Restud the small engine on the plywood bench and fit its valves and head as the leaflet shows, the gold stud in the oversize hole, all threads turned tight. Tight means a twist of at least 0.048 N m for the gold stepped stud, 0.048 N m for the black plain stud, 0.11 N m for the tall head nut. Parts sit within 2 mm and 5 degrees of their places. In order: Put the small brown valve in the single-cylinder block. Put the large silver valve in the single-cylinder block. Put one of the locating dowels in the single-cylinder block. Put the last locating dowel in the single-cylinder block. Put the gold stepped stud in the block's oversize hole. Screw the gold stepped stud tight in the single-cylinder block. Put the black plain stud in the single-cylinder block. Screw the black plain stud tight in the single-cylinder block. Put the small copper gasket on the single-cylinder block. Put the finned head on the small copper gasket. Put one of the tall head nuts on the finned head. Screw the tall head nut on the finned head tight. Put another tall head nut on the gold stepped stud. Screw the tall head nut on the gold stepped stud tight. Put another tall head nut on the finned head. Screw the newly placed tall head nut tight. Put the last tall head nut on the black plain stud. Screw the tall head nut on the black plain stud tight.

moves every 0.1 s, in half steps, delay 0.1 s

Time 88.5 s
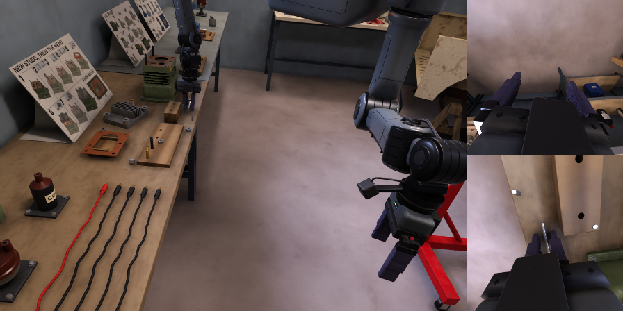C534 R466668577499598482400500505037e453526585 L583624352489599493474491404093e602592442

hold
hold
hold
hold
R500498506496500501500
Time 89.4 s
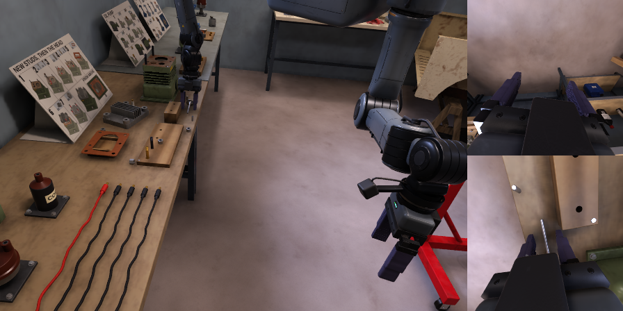C534 R466668580499596473400500505043e454528585 L583624352489599493474491404093e602592442

R500496523475500502500e521534508
R502498523477500502500
R502500523477500502500
R499500518477500502500
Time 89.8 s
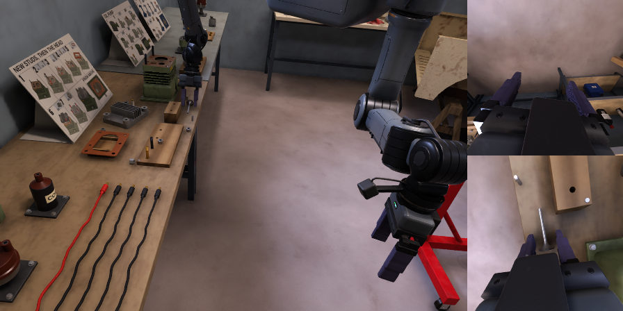C534 R466667585498590456400500504043e459538586 L583624352489599494474491404093e602592442

R501500519481498501500
R500500515485498500500
R499500510489500501500
hold
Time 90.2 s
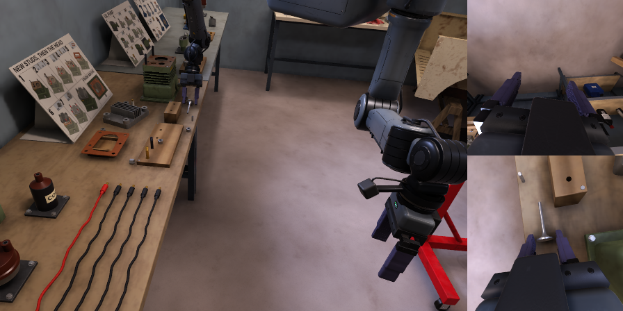C534 R466667589499583444400500503043e468547588 L583624352489599494474491404093e602592442

hold
hold
R500500500500500500460
R502500501500500500460
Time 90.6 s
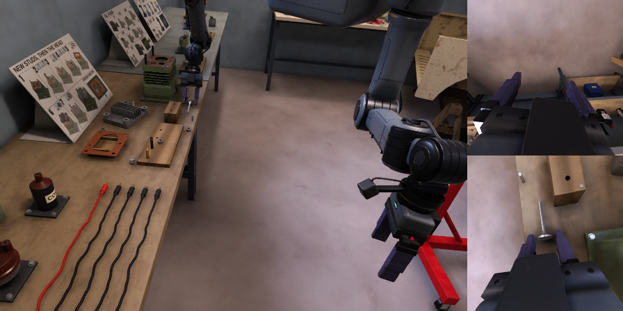C534 R466667589498582443400500503043e468548588 L582624352489599493474491404093e602592442

R500500500500500500460
hold
hold
R500500500500500500465
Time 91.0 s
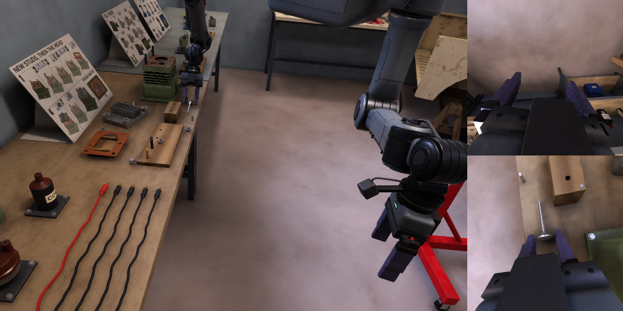C534 R466667589498582443400500503032e468548588 L583624352489599494474491404093e602592442

hold
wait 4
R499492502
R499482502
R495468503505498505500
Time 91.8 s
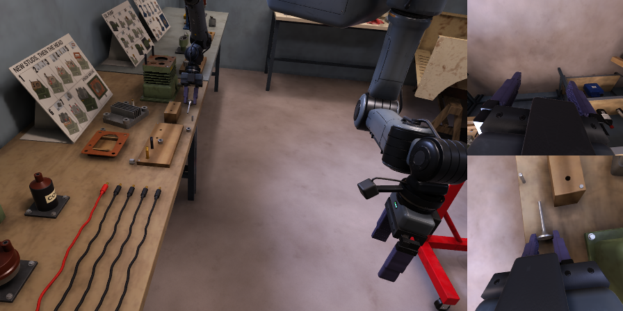C534 R466666589498582443400500503031e467546588 L583624352489599493474491404093e602592442

R493454502511496511500
R490442508522494518500
R487434511531492523500
R482430514538488527500
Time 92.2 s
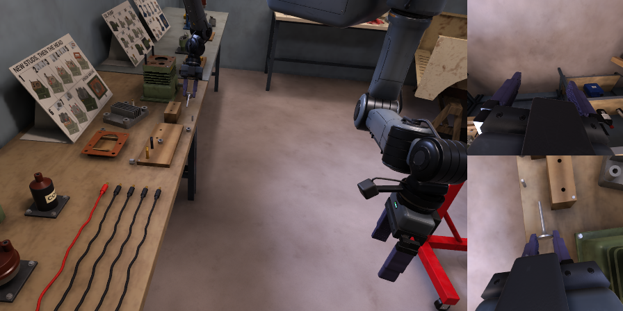C534 R464655591490588454401488499031e457524590 L583624352489599494474491404093e602592442

R479428515544482528500
R477422517546476529500
R471416517547472527500
R463410521547464525500
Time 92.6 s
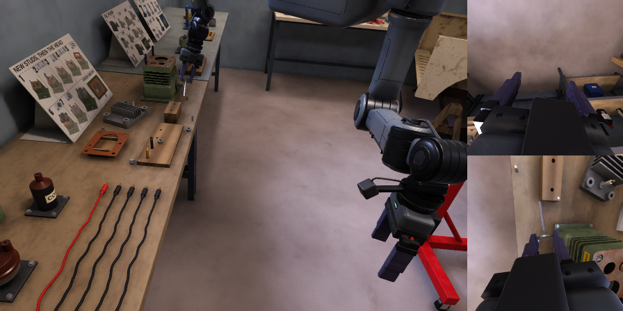C534 R459638594474595484407471477031e456498591 L583624352489599493474491404093e602592442

R456404524545456524500
R452402526546450523500e518410488
R449404530547448519500
R447414529549448517500
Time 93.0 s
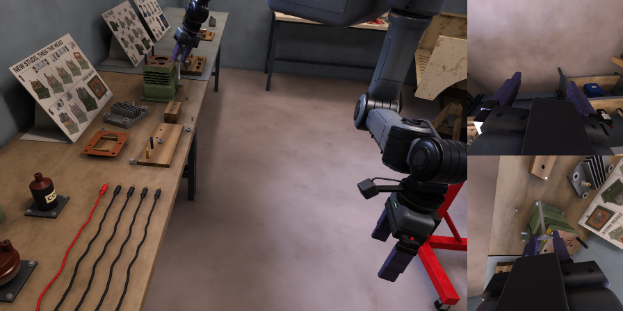C534 R449616600459591506428472436031e460478588 L583624352489599494474491404093e602592442

R445426527549448519500
R446450523544452520500
R449474520540456521500
R459498514528466520500
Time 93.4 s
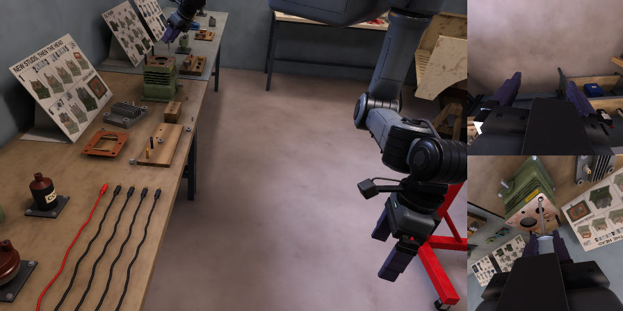C534 R437602606442579518461492408031e460475586 L582624352489599494474491404093e602592442

R471514507516478517500
R482520504510488511500
R493520502503494505500
R496512499
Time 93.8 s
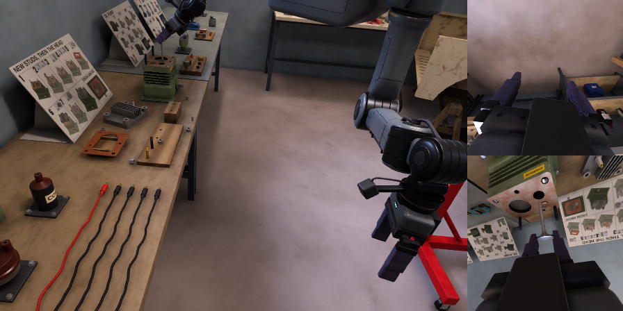C534 R431605607431570517476501403031e458484589 L583624352489599493474491404093e602592442

R501504498499500502500
hold
R500500500
R498500501
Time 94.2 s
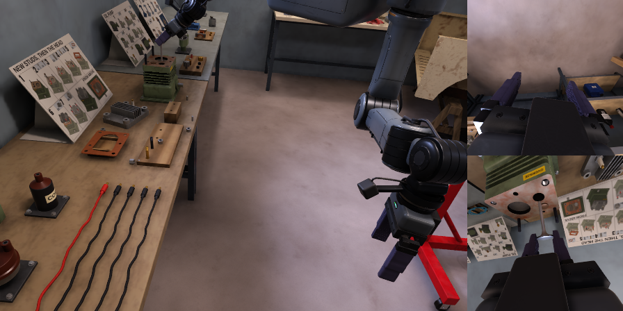C534 R431606607430570517477500403031e458486589 L583624352489599493474491404093e602592442

R498508501
R500520500
R501528498
R501532498
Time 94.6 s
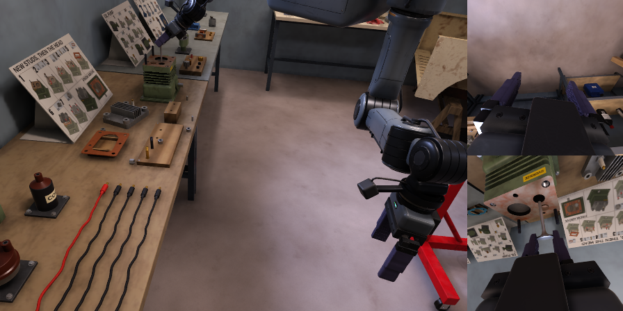C534 R431609607430570517477500403031e457490590 L583624352489599493474491404093e602592442

R500530500
R502530501499500496500
R500530500499500489500
R500530500496500484500
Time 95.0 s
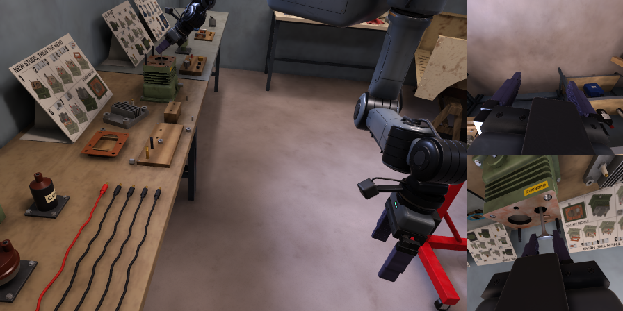C534 R431616607432572516477500403031e457494590 L583624352489599493474491404093e602592442

R500532500494500476500
R502532499492500467500
R502528499491500464500
R502524501493500465500
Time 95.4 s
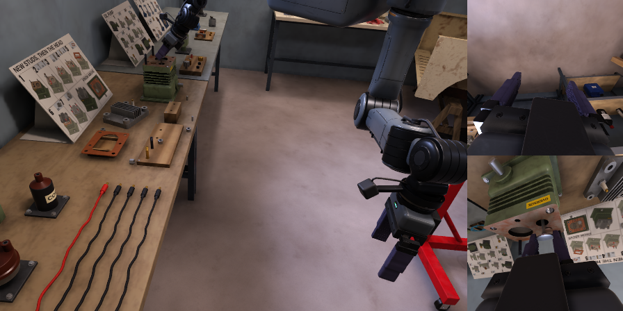C534 R431623607447584512477500403032e457489589 L583624352489599494474491404093e602592442

R502520501492500467500
R502516501493500471500
R502510501497500481500
R502508501499500489500
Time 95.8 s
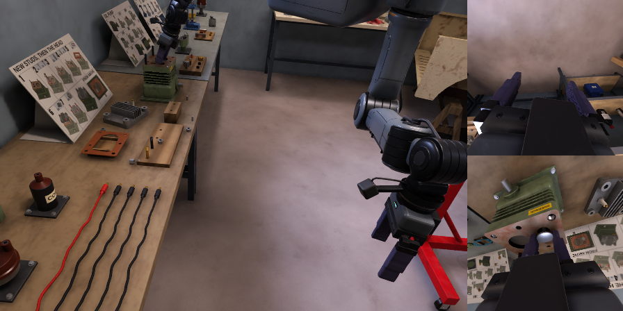C534 R431627607467594508477500403031e457487589 L582624352489599494474491404093e602592442

hold
R500502500501500498500
hold
hold
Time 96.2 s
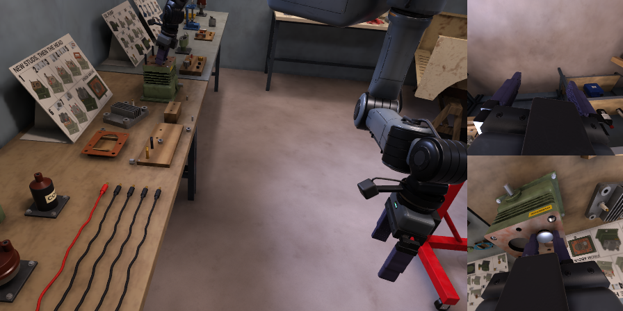C534 R431628607470595507477500403031e457487589 L583624352489599493474491404093e602592442

R500500500500500500510
R500500500500500500509
hold
hold
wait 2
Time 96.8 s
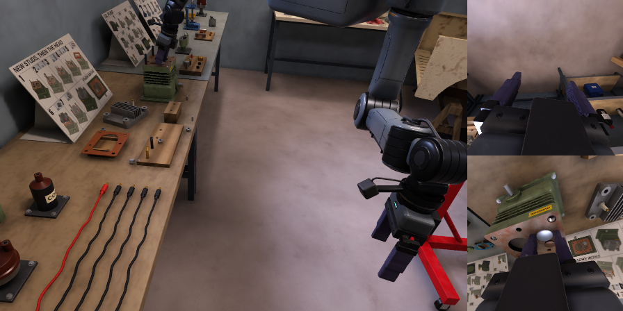C534 R431628607470595507477500403040e457487589 L583624352489599493474491404093e602592442

hold
hold
R500494500
R502488499
R509480498502504501500
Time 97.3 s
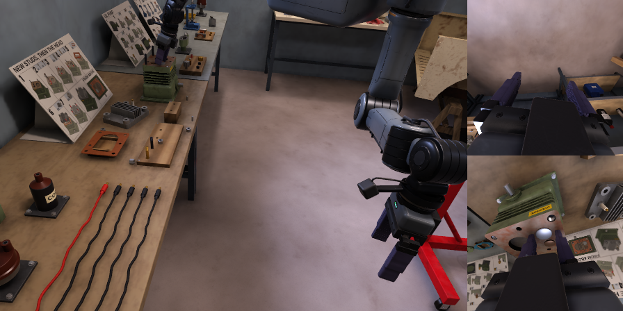C534 R431627607470595507477500403040e457486588 L583624352489599494474491404093e602592442

R520476495505510503490
R540478490509522506500
R557486486511532507500
R573506482510540509500
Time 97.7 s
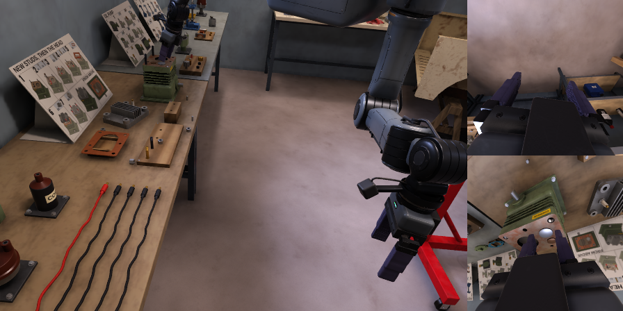C534 R440622605468593518462505408030e458481588 L583624352489599493474491404093e602592442

R582528480508546510500
R579552484505546512500
R565572488505542512500
R546586498504536509500
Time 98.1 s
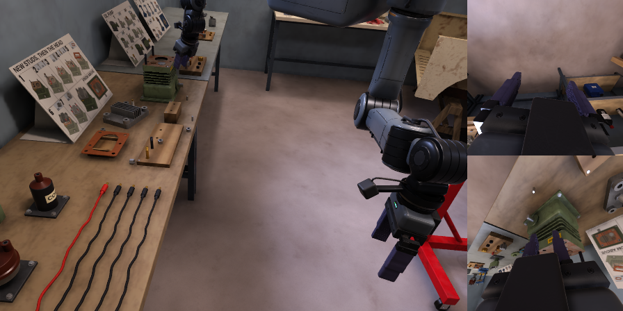C534 R457633602469589533432504427030e456496590 L583624352489599493474491404093e602592442

R528592503502530509500
R513586507502522509500
R504572509502514507500
R500552508501508502500
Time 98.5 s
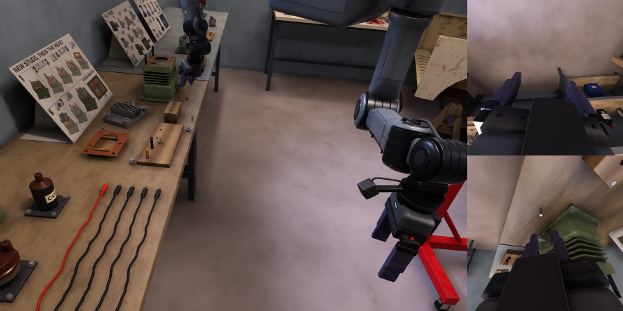C534 R460652603470587540420500440030e454517588 L583624352489599493474491404093e602592442

R499532504
R498514501
hold
hold
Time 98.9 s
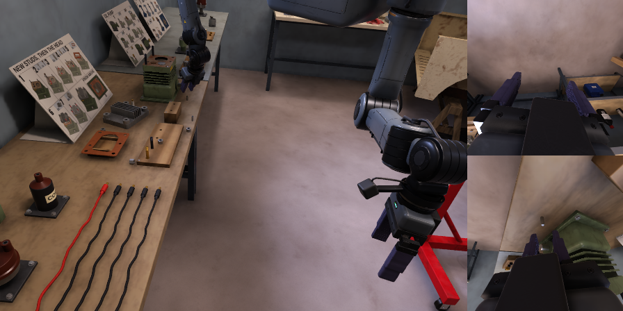C534 R460656604471587540419500441030e454521587 L583624352489599493474491404093e602592442

R499510502500500500488
R501522502
R502528501
R502530501
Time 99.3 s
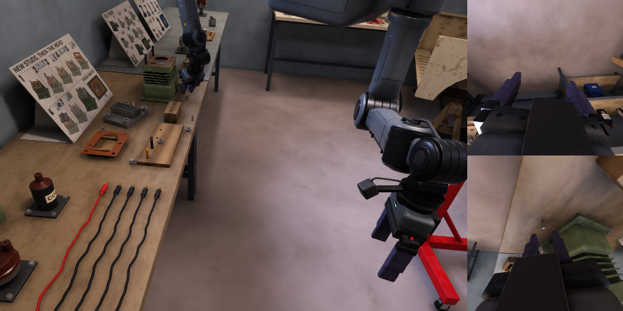C534 R460660604471587540419500441025e454525587 L583624352489599493474491404093e602592442

R500524500
R500514500
R500506500
hold
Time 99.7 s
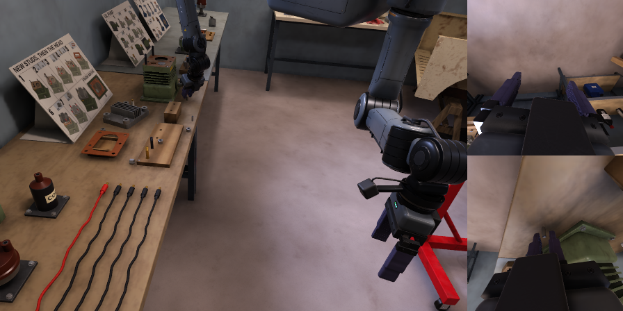C534 R460664604471587540419500441018e455529586 L583624352489599493474491404093e602592442

hold
R499500502500500500482
hold
hold
hold
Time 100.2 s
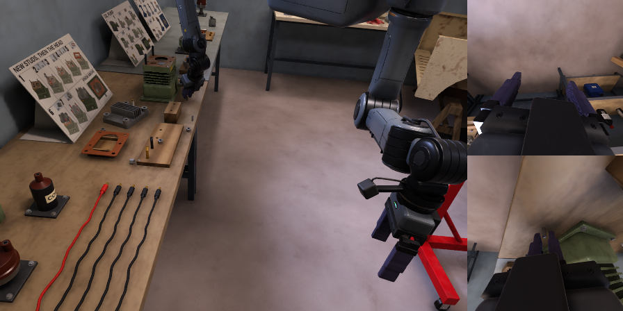C534 R460664604471587540419500441007e455529586 L583624352489599494474491404093e602592442

hold
hold
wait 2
R500492500
R501482498
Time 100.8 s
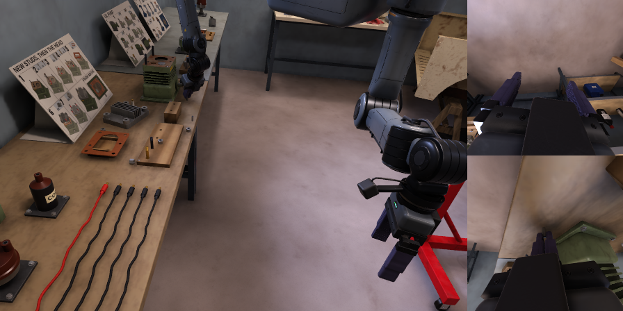C534 R460664604471587540419500441006e455528586 L583624352489599493474491404093e602592442

R501466498
R498450499
R494432500
R490416499500498500500
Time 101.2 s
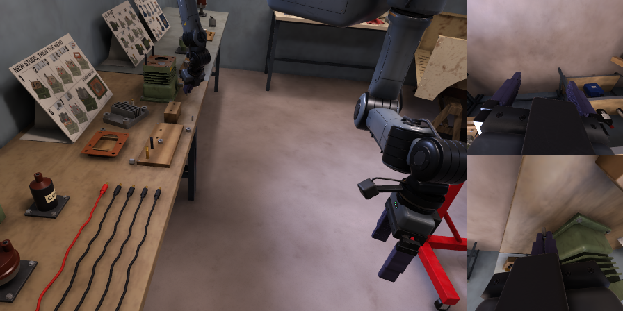C534 R460655604471587540419500441006e454517588 L583624352489599494474491404093e602592442

R481406501500494500500
R472400503502490499500e515394512
R461402506503482497500
R448410509503476497500
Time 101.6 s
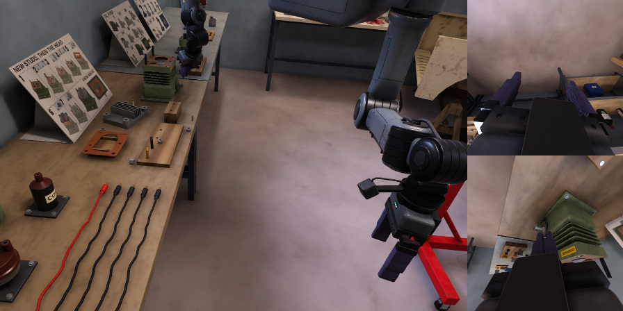C534 R455633604469586539423502436006e457494590 L583624352489599494474491404093e602592442

R430422513505468497500
R417436515507462496500
R409458517507456496500
R402476517505452497500
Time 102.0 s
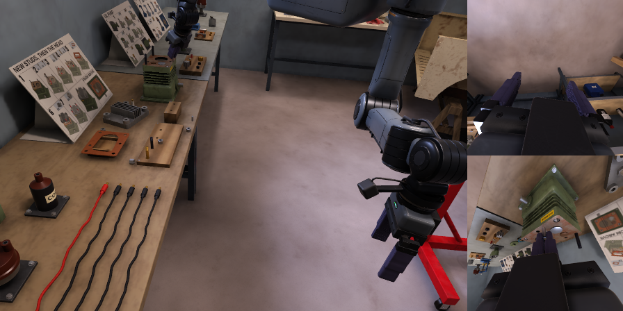C534 R439617607462586534443507418006e460479588 L582624352489599494474491404093e602592442

R409496517498454499500
R420512514493456502500
R440524507491466502500
R460528502489476501500
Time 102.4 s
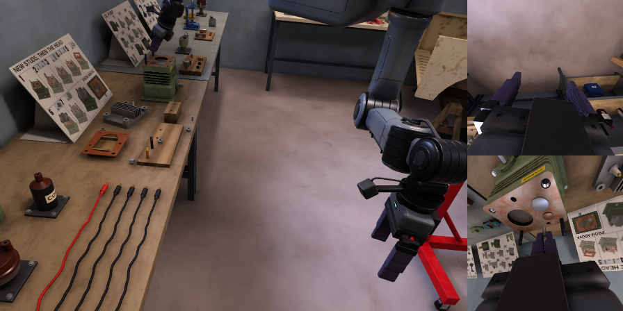C534 R419617610453586518474506404007e458483588 L583624352489599494474491404093e602592442

R479524501491486502500
R492518500495494503500
hold
hold
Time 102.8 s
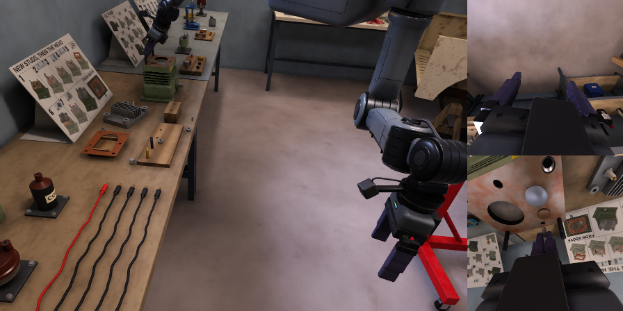C534 R415622610451587508483500401007e457488589 L583624352489599493474491404093e602592442

R500500500
hold
R500502500
R500504500
R500506500
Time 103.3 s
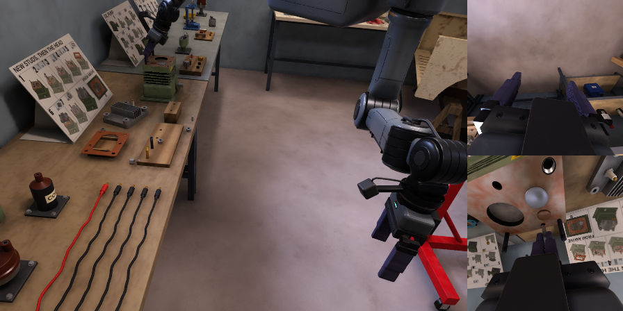C534 R415623610451587509483500401007e457488589 L583624352489599494474491404093e602592442

R500510500
R499512502
R499510502
R500510500
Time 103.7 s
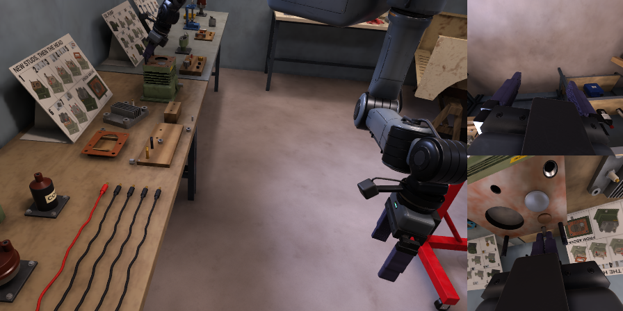C534 R415625611451587509483500401007e456490589 L583624352489599494474491404093e602592442

R501512498
R501512498
R500508500
R500506500
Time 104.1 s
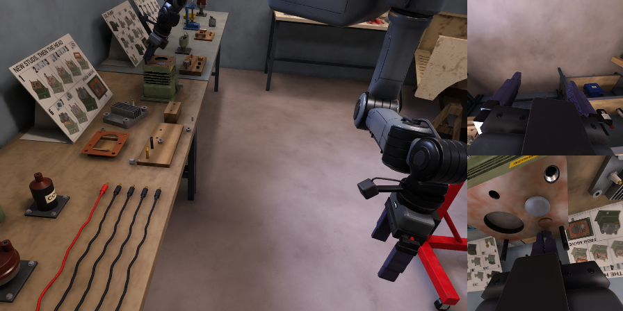C534 R415627610451587509483500401007e456493589 L583624352489599494474491404093e602592442

hold
hold
R500500500500500500510
R500500500500500500508
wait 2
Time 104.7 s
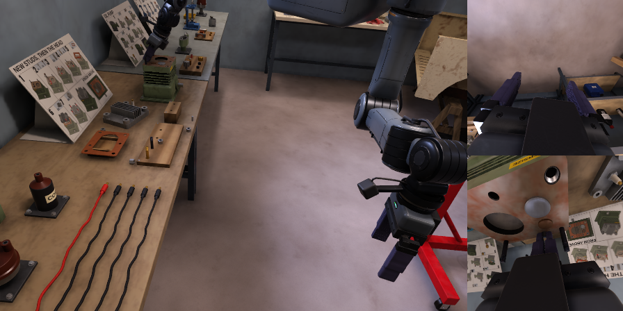C534 R415627610451587509483500401017e456493589 L583624352489599494474491404093e602592442

hold
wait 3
R500496500
R498488499
R495472503502502499500
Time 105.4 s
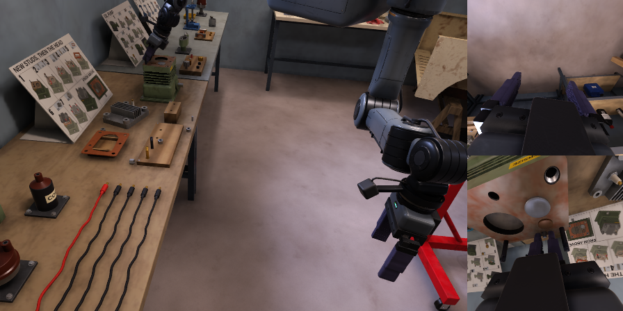C534 R415627610451587509483500401015e456492589 L583624352489599493474491404093e602592442

R494458507506504500500
R499450502511508499500
R511448490515512498515
R528458472515516498500
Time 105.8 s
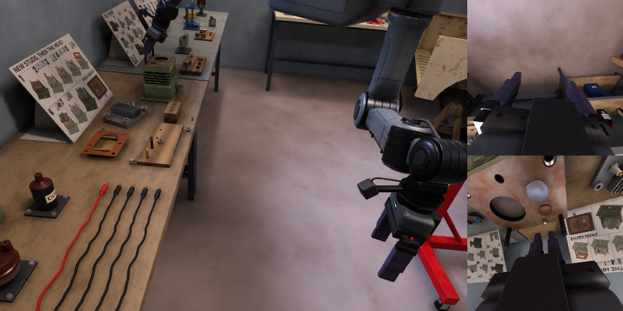C534 R415617611452586517478507403015e459480588 L583624352489599494474491404093e602592442

R545474456511518497500
R562498440504520499500
R570518430498520501500
R576532425492520500500
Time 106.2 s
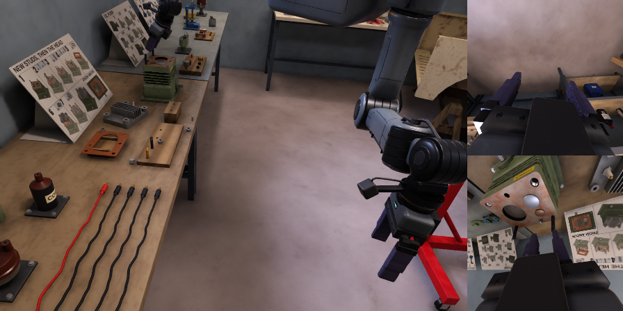C534 R426613600456585528465513407030e460477587 L582624352489599493474491404093e602592442

R575540427489518501500
R573546428491516502500
R571550428491514502500
R568554429493510502500
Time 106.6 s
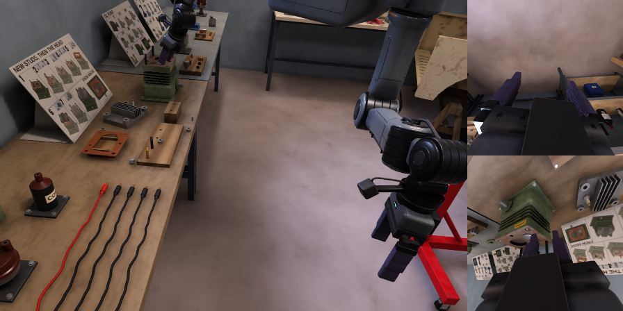C534 R443622583459587528453506412030e456489589 L583624352489599493474491404093e602592442

R567558433496508501500
R565562434496504501500
R563566436497502503500
R559570441
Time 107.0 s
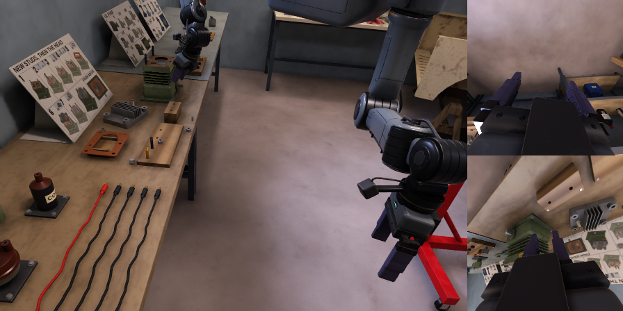C534 R458636568459587527448502414030e453512588 L582624352489599493474491404093e602592442

R556572446498498501500
R545568456
R532558467
R518542478
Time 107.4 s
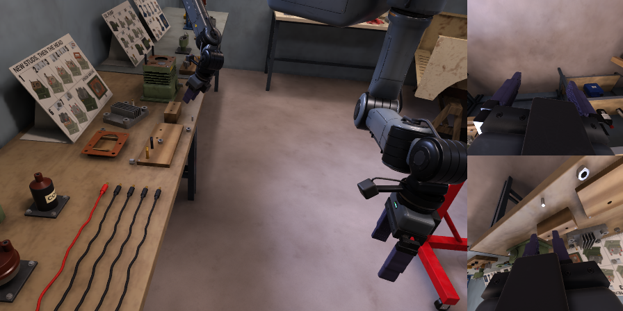C534 R469651557458587526449500414030e456535584 L583624352489599493474491404093e602592442

R509528488
R503514497
hold
R500500500
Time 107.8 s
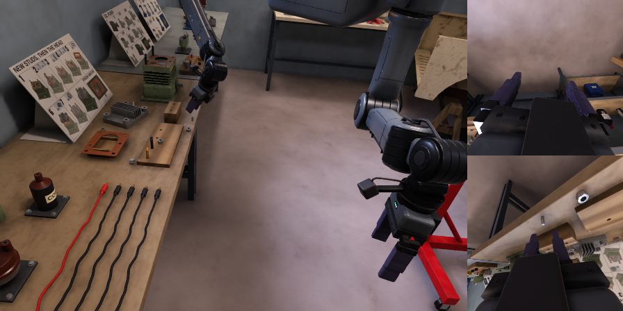C534 R471656555458587525449500414030e457539583 L583624352489599493474491404093e602592442

hold
R500502500500500500488
R500510500
R500520500
R499528502e503522488
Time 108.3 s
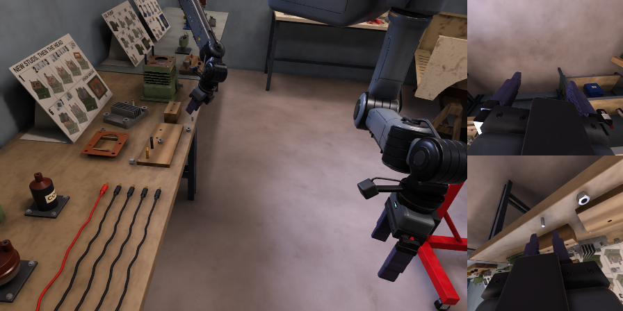C534 R471659555457587525449500414030e457541582 L583624352489599493474491404093e602592442

R500532500
R500524500
R500514500500500500500
R500506500
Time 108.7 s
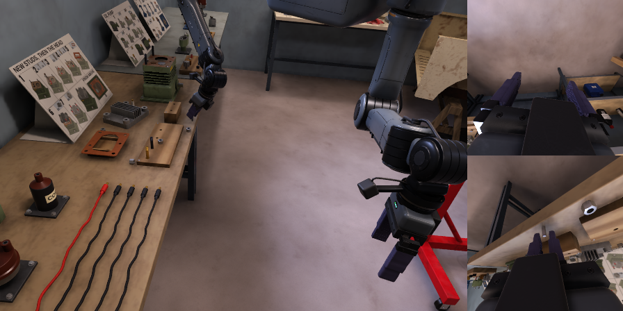C534 R471664555457587525449500414018e458544581 L583624352489599493474491404093e602592442

hold
R500500500500500500482
hold
hold
hold
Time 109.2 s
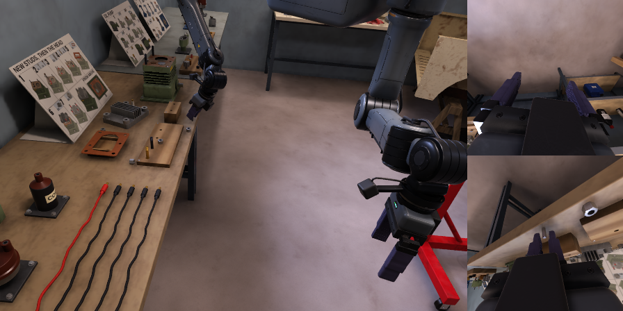C534 R471664555457587525449500414007e458545580 L583624352489599493474491404093e602592442

hold
hold
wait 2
R500492500
R499482502
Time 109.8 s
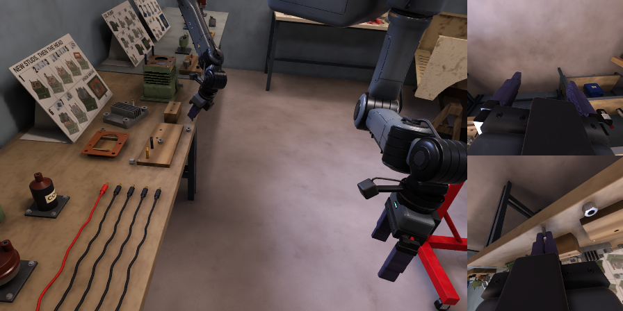C534 R471664555457587525449500414007e458544581 L583624352489599493474491404093e602592442

R495466509
R493452517
R485440531502502499500
R479432548502504499500
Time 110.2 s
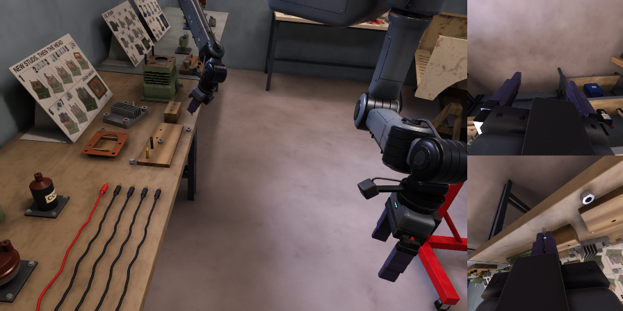C534 R470655558458587526449500414007e455534584 L583624352489599494474491404093e602592442

R470428565503506497500
R463428575503508497500
R462430581501512498500
R461434583501516498500
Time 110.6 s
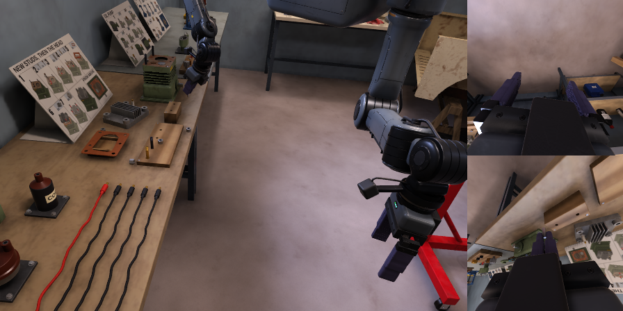C534 R463639573461587530444503417007e453509588 L582624352489599494474491404093e602592442

R458440586500516500500
R454442589499518502500
R453446591501518504500e519418499
R453452591501518504500
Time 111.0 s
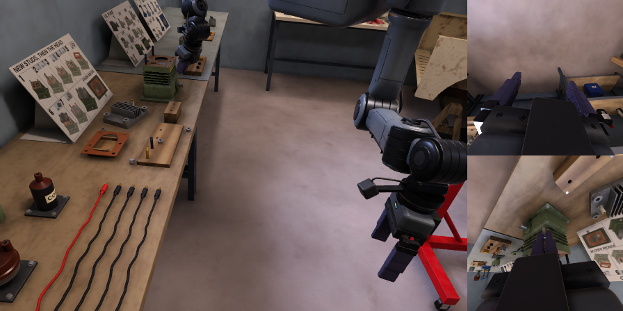C534 R453626592464587534434502425007e456488588 L583624352489599494474491404093e602592442

R454466589499518504500
R455480585499514502500
R463496569500510500500
R475508549498506499500
